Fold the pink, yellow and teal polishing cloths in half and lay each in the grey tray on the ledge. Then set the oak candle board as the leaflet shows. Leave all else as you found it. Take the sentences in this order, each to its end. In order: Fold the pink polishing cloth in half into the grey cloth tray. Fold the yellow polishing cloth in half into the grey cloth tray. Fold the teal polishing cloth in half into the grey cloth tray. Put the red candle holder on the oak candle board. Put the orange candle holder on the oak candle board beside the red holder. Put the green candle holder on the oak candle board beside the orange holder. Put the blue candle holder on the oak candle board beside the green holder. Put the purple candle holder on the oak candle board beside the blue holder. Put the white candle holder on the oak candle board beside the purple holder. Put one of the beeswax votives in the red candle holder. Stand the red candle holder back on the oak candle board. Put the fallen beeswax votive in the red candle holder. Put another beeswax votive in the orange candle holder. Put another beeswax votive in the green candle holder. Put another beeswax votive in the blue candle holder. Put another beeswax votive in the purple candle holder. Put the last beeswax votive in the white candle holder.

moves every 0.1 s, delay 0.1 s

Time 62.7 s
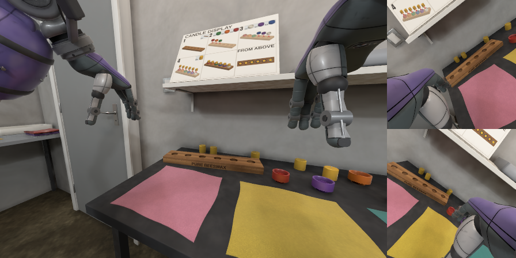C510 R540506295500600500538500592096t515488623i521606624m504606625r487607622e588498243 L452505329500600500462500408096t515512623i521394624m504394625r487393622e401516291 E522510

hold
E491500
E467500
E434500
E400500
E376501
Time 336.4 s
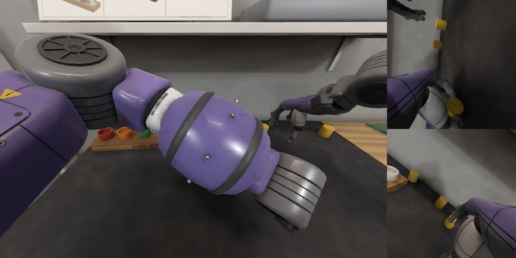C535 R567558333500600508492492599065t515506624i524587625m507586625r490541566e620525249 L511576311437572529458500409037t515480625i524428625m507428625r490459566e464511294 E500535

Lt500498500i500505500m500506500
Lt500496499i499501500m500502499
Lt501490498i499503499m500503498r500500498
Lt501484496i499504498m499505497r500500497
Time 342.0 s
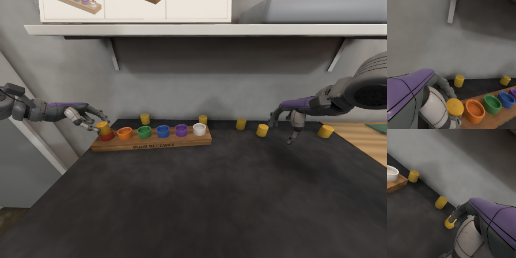C535 R567559333500600508492492599065t515506624i524587625m507586625r490541566e620525249 L417562346571571497496500400032t515478624i523431626m506431625r490457556e378535249 E500535

L500503500
L500503500
hold
hold
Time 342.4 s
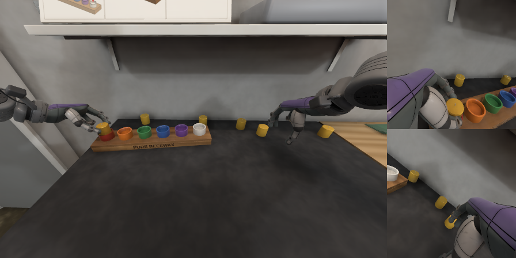C535 R567559333500600508492492599065t515506624i524587625m506586625r490541566e619525249 L417563346571571497496500400032t516478624i523431626m506431625r490457556e378535249 E500535

Lt500489498i500506498m500505498
Lt500496500i500502500m500502500
Lt500501500i500499500m500499500
L500501500t500501500
Lt500502500i499498500m500498500
Lt500502500i500498500m500497500
Lt500505500i500493500m500493500r500501502
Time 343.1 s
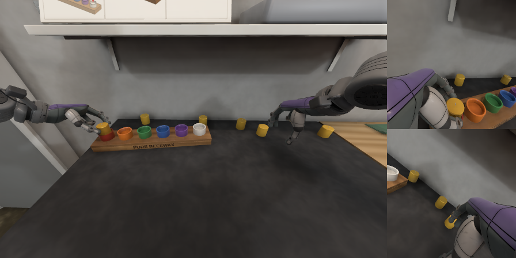C535 R567559333500600508492492599065t515506624i524587625m506586625r490541566e619525249 L416563346571571497496500400037t516480625i523428626m506428626r490457556e378535249 E500535

Lt500508500i500490500m500490500r500501505
Lr500501505
Lt499504500r500501505
Lr500501505
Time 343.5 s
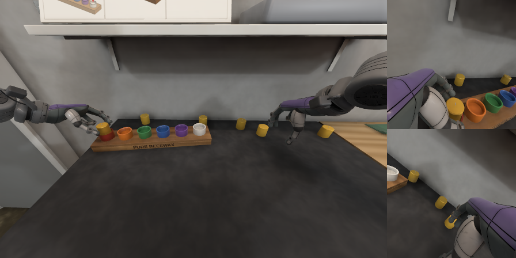C535 R567559333500600508492492599065t515506624i524587625m506586625r490541566e620525249 L417563346571571497496500400054t515488625i523419626m507419626r490458561e378535249 E500535

Lr500501504
Lr500501503
Lr500501502
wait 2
L500497500
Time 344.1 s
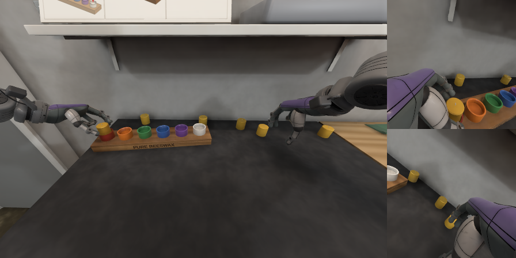C535 R567559333500600508492492599065t515506624i524587625m507586625r490541566e620525249 L416563346571571497496500400055t515488625i523419626m507418626r490460566e378535249 E500535

L500494500
L500489500
L500486500
L500484500
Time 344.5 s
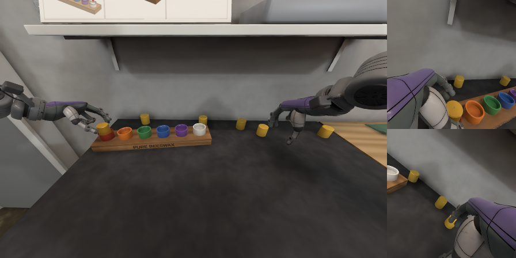C535 R567559333500600508492492599065t515506624i524587625m507586625r490541566e620525249 L416560346571571497496500400055t515488625i523419626m507418626r490460566e378535249 E500535

L500484500
L500486500
L500489500
L500494500
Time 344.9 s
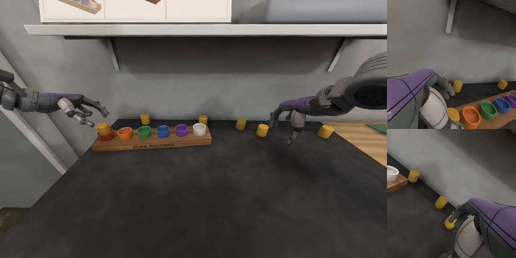C535 R567559333500600508492492599065t515506624i524587625m507586625r490541566e619525249 L416553346571571497496500400055t515488625i523419626m507418626r490460566e378533250 E500535

hold
hold
hold
L504500500500501503500t500498500i500501500m500501500
L508500500501502507500t501493499i500503499m500504499r500500499
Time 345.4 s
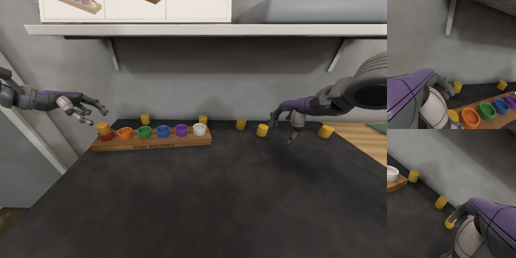C535 R567559333500600508492492599065t515506624i524587625m506586625r490541566e620525249 L416552346571571497496500400055t515488625i523419626m507418626r490460566e379533250 E500535

L513499499501503512500t500498500i500501500m500501500r500500501
L515499499502504515500t500493499i500504499m500504499r500500499e502491505
L517499499502504517500t500501500i500501500m500501500r500500501
L517499499502504517500
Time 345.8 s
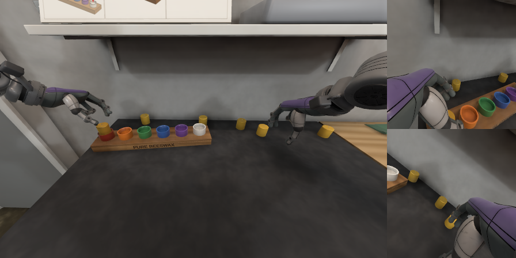C535 R567558333500600508492492599065t515506624i524587625m507586625r490541566e620525249 L421552346558581496492501400048t515484624i523421625m506421625r490460566e379531252 E500535

L518499499502504517500
L517500499502504517500m500499500
L517500499502504517500
L517500499502505517500
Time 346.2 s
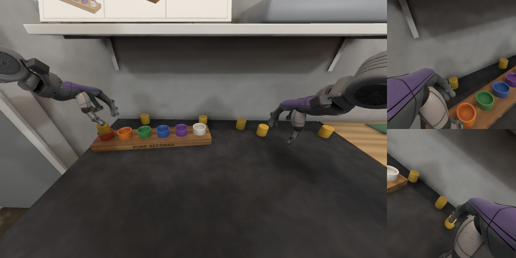C535 R567558333500600508492492599065t515506624i524587625m506586625r490541566e620525249 L427553345536593495486501401048t515485624i523422625m506422625r490460566e381527255 E500535

L516501501503506516500
L514501503504507515500
L513502504505508514500e506493509
L513502505506509514500
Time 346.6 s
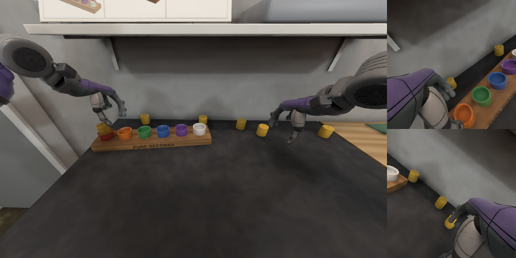C535 R567558333500600508492492599065t515506624i524587625m507586625r490541566e619525249 L433553346513599498478501402048t515485624i523422625m507421625r490460566e384525261 E500535

L513502505506509514500
L513503505505509514500
L512503505505509514500
L513503505505509513500
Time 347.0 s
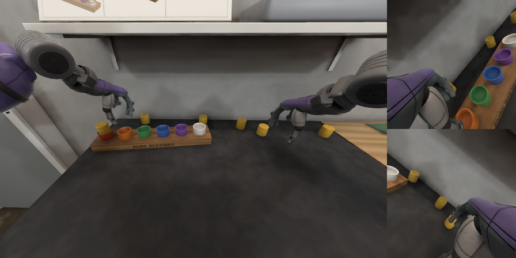C535 R567558333500600508492492599065t515506624i524587625m507586625r490541566e619525249 L437554348492600506465503406048t515485624i523422625m507421625r490460566e387522265 E500535

L513503505506509513500
L512503505506509514500
L511504507505510513500
L509504510505512511500
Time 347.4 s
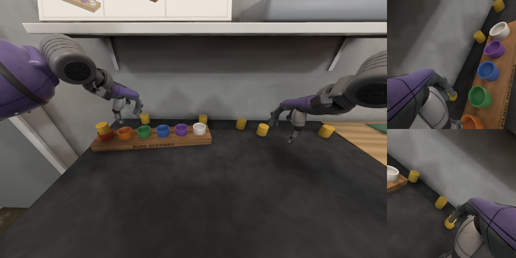C535 R567558333500600508492492599065t515506624i524587625m506586625r490541566e620525249 L442555351474595516452502412048t515485624i523422625m507421625r490460566e391522269 E500535

L506505514504514508500
L503504517504516504500
L502505519503517502500e503503504
L501505520503517502500e504503505
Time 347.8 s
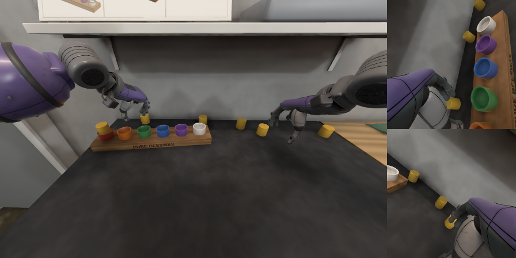C535 R567558333500600508492492599065t515506624i524587625m506586625r490541566e619525249 L445556357467590528435500424048t515485624i523422625m507421625r490460566e393523272 E500535

L501504521503517502500e506503507
L500505520502517502500
L499505520502517502500
L497505522501517501500
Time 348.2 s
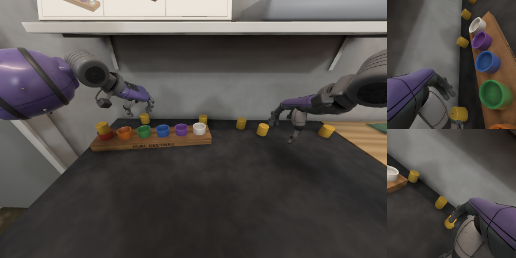C535 R567557333500600508492492599065t515506624i524587625m507586625r490541566e620525249 L445558366472588539418500442048t515485624i523422625m507421625r490460566e396524275 E500535

L495503523500517500500
L493504523499517500500
L492506522499517500500
L493509519499514500500
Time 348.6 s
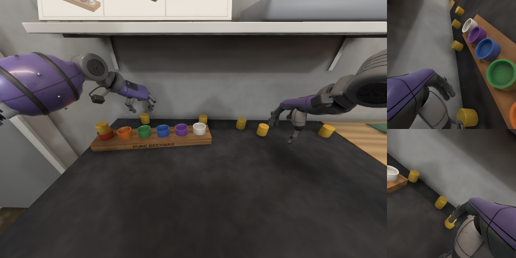C535 R567558333500600508492492599065t515506624i524587625m506586625r490541566e620525249 L444560375483588544407500464048t515485624i523422625m507421625r490460566e402527281 E500535

L495512514500510500500
L497511507501506500500
L498507503
hold
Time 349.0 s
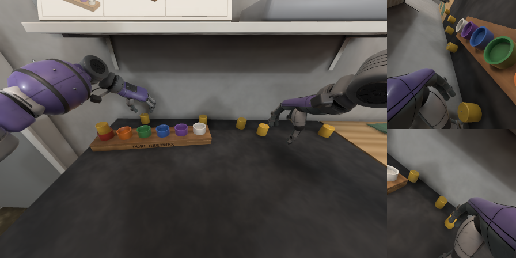C535 R567558333500600508492492599065t515506624i524587625m506586625r490541566e619525249 L442564381490588546402500480048t515485624i523422625m507421625r490460566e410530286 E500535

hold
hold
L499503500
L499506500
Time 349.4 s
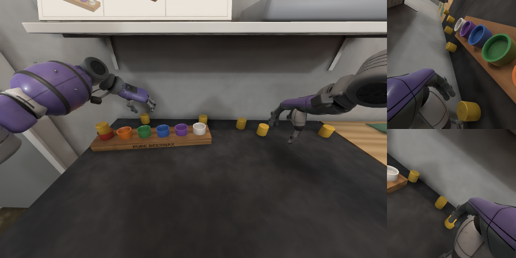C535 R567558333500600508492492599065t515506624i524587625m507586625r490541566e619525249 L442565382490588546402500480048t515485624i523422625m507421625r490460566e410531286 E500535

L499510500
L499513500
L499514500
L499513500e499502499
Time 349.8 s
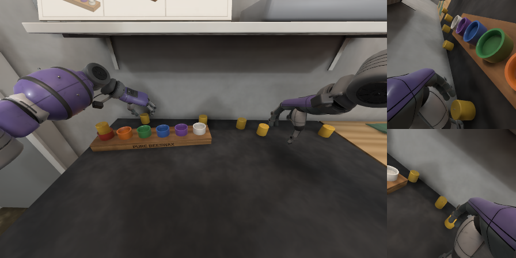C535 R567558333500600508492492599065t515506624i524587625m506586625r490541566e620525249 L441570382490588546402500480048t515485624i523422625m507421625r490460566e409533286 E500535

L500510500
L500506500
hold
L500501500
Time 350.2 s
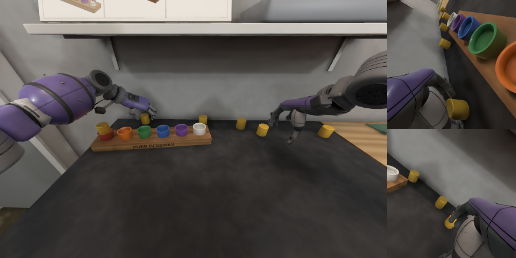C535 R567558333500600508492492599065t515506624i524587625m506586625r490541566e620525249 L441574382490588546402500480048t515485624i523422625m507421625r490460566e409534286 E500535

hold
hold
Lt500495500i500505500m500505500
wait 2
Lt500496500i500504500m500504500
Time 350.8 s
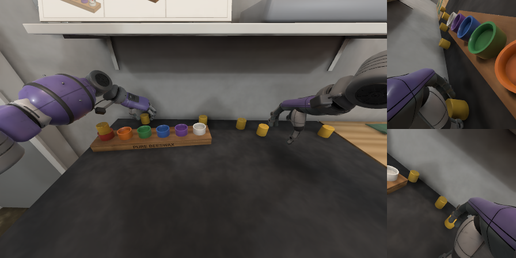C535 R567558333500600508492492599065t515506624i524587625m506586625r490541566e620525249 L441574382490588546402500480040t515481624i523426625m506425625r490460566e409534286 E500535

Li500504500m500504500
Lt500497500i500504500m500504500
Lt500497500i500504500m500505500
Lt500501500i500504500m500499500
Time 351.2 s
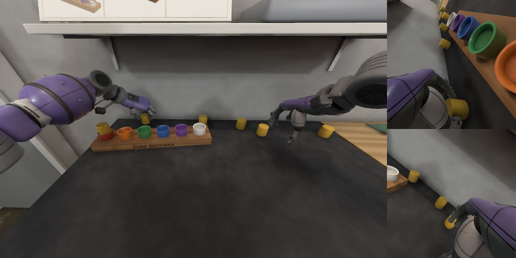C535 R567558333500600508492492599065t515506624i524587625m507586625r490541566e619525249 L441574382490588546402500480035t515479624i523430625m506429625r490460566e409534286 E500535

Lt500497500i500501500m500501500r500500499
Lt500491499i500502500m500503499r500500498
Lt501486497i500503499m500506498r500500497
Lt501490498m500504499r500500497
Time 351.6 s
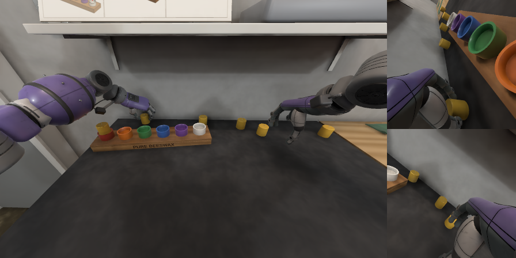C535 R567558333500600508492492599065t515506624i524587625m506586625r490541566e620525249 L441574382490588546402500480033t515478624i524431626m507429625r490460565e409534286 E500535

Lt501489498i499506499m500507499r500500497
Lm499507498r500500497
Lr500500497
Lt500488498r500500497
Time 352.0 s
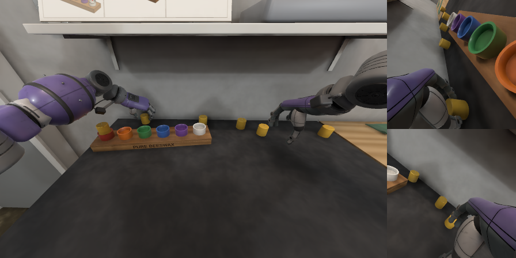C535 R567558333500600508492492599065t515506624i524587625m506586625r490541566e619525249 L441574382490588546402500480032t516477624i523431626m506430625r490460561e409534286 E500535

Lm500506498r500499497
L500496500r500499497
L500489500t501487497i500506498
L500479500r500499498
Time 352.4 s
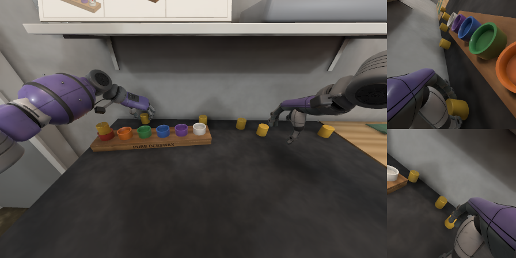C535 R567558333500600508492492599065t515506624i524587625m506586625r490541566e620525249 L441573382490588546402500480032t515477625i523431626m506430625r490459558e409534286 E500535

L500470498499499500500
L501469493500495500500t501486497i499506499m500507498r500499499
L503478483501490501500
L503487476502486501500i499507499r500499500
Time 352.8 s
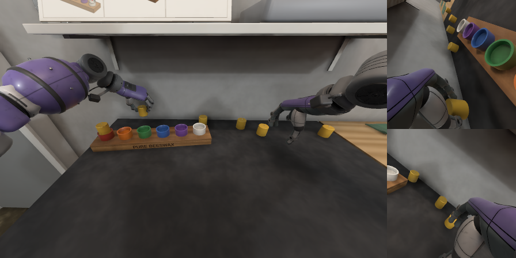C535 R567558333500600508492492599065t515506624i524587625m507586625r490541566e619525249 L441561380488588546403499475031t515477624i524431625m506430625r490458556e408529285 E500535

L504492473502485500500t501485497
L503494473501485500500i499507498e478488480
L501495475500485500500
L498496476500484499500
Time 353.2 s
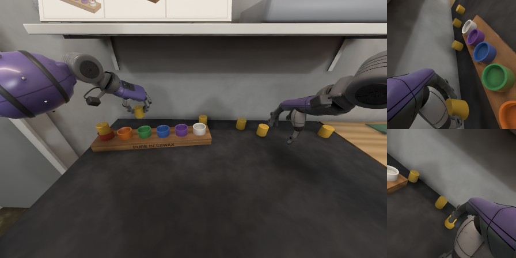C535 R567558333500600508492492599065t515506624i524587625m506586625r490541566e620525249 L442558369477587544411499454031t515477624i524432625m506430625r490457556e397526276 E500535

L495497476499484499500
L493497476499484499500
L492497476499484499500
L492498475499486499500
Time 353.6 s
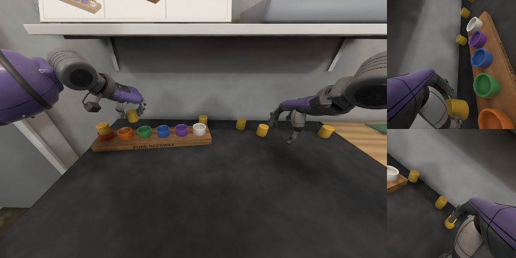C535 R567558333500600508492492599065t515506624i524587625m507586625r490541566e620525249 L440557358468587537424500435031t515477624i524431625m506430625r490457556e391523269 E500535

L492500474498489500500
L493502478499493500500
L495505486499496500500
L497506493499498500500
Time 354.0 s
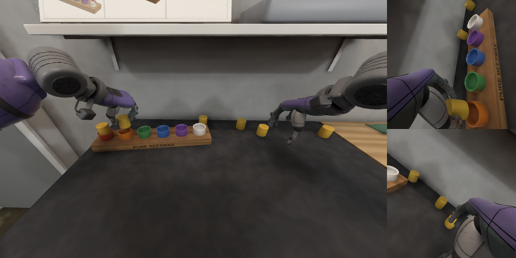C535 R567558333500600508492492599065t515506624i524587625m506586625r490541566e619525249 L436557348464588532434500425031t515477624i524431625m506430625r490457556e386523263 E500535

hold
hold
hold
L500500499
L499501498
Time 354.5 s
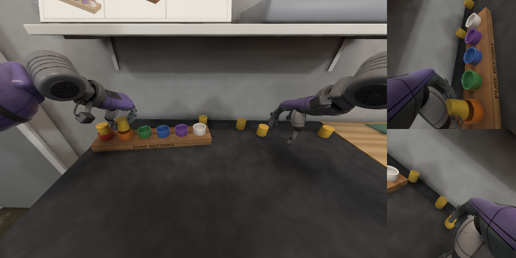C535 R567558333500600508492492599065t515506624i524587625m507586625r490541566e620525249 L436558347463588530435499424031t515477624i524431625m506430625r490457556e385524262 E500535

L499503498e498497497
L500504499
L500503500
L500504500
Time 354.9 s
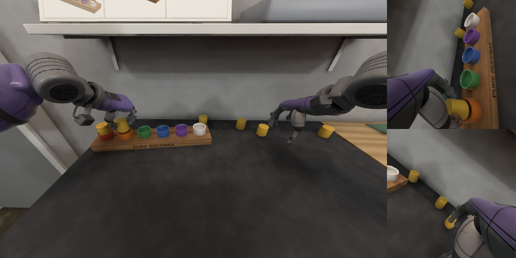C535 R567558333500600508492492599065t515506624i524587625m506586625r490541566e619525249 L436559346463588530435499424031t515477624i524431625m506430625r490457556e385523261 E500535

L500504500
L500504500
L500504500
L500504500
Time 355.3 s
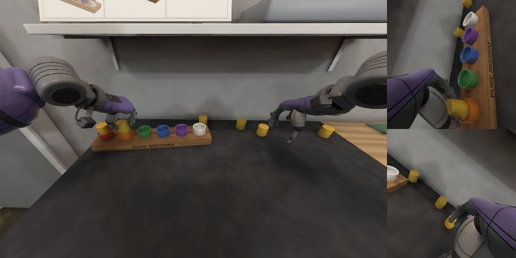C535 R567558333500600508492492599065t515506624i524587625m507586625r490541566e619525249 L436561346463588530435499424031t515477624i524431625m506430625r490457556e385523261 E500535

L500504500
L500504500
L500503500
L500503500
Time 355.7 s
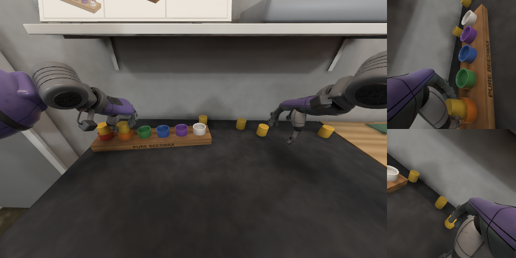C535 R567558333500600508492492599065t515506624i524587625m506586625r490541566e620525249 L436563346463588530435499424031t515477624i524431625m506430625r490457556e385524261 E500535

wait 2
Lt501489498i499505499m500506499
Lt500496500i500502500m500502500
Lt500501500i500499500m500499500
Lt500501500i500499500
Lt500501500i500498500m500498500
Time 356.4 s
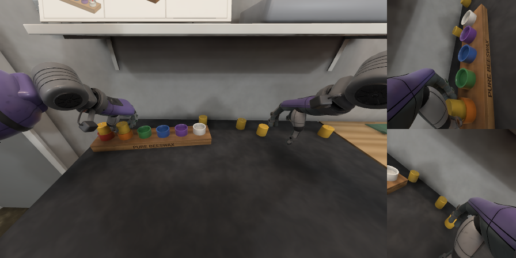C535 R567558333500600508492492599065t515506624i524587625m506586625r490541566e619525249 L436563346463588531435499424034t515479625i524431625m506429626r490457556e385524261 E500535

Lt500502500i500497500m500497500
Lt500505500i500494500m500494500r500501501
Lt500508500i500491500m500492500r500501505
Lt500506500r500501505
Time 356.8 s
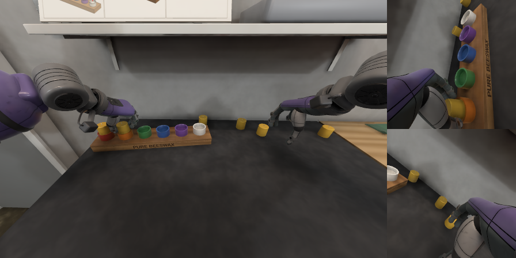C535 R567558333500600508492492599065t515506624i524587625m507586625r490541566e620525249 L436563346463588530435499424042t515482625i524426625m506424626r490457557e385525261 E500535

Lr500501505
Lr500501505
Lr500501504
Lr500501503
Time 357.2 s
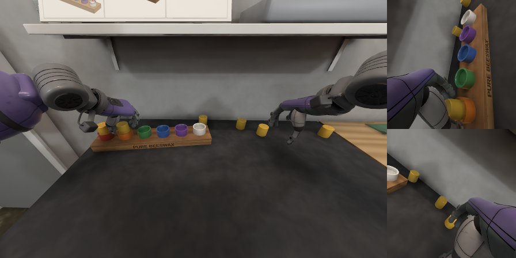C535 R567558333500600508492492599065t515506624i524587625m507586625r490541566e620525249 L436563346463588530435499424052t515487625i524420625m506420626r490459564e385524261 E500535

hold
hold
L500497500r500500501
L500494500
L500490500
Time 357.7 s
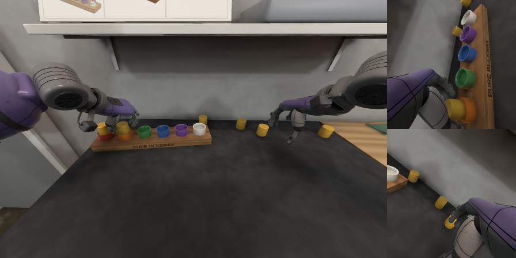C535 R567558333500600508492492599065t515506624i524587625m507586625r490541566e620525249 L436562346463588530435499424052t515487625i524420625m506420626r490460566e385524261 E500535

L500488500
L500486500
L500485500
L500487500
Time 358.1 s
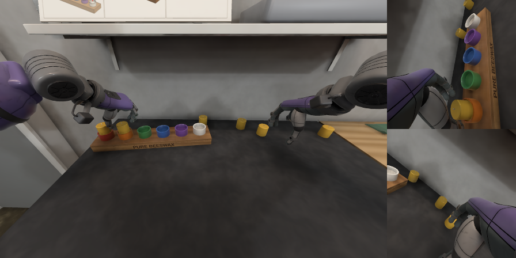C535 R567558333500600508492492599065t515506624i524587625m506586625r490541566e619525249 L436556346463588530435499424052t515487625i524420625m506420626r490460566e385522262 E500535

L500490500
hold
L500498500
hold
